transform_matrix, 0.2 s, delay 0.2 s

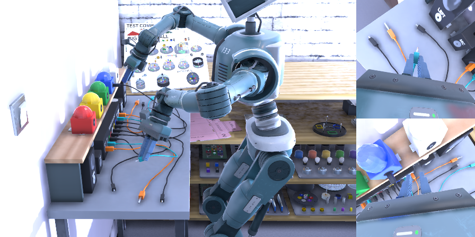R 517 -189 193, 47 -18 -86, -35 -94 0, 21. L 407 313 85, 40 32 -86, 62 -78 0, 12. Base. Camera 271 1647 780, 1 -92 -39, -100 -1 -1
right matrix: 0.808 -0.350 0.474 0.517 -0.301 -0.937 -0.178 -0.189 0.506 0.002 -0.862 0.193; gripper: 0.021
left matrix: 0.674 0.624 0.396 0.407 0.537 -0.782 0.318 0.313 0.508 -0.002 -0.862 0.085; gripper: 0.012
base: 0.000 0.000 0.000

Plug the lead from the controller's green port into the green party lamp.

right matrix: 0.676 -0.619 0.399 0.504 -0.534 -0.786 -0.313 -0.239 0.508 -0.001 -0.862 0.165
left matrix: 0.802 0.362 0.475 0.447 0.314 -0.932 0.180 0.286 0.508 0.005 -0.862 0.074; gripper: 0.000
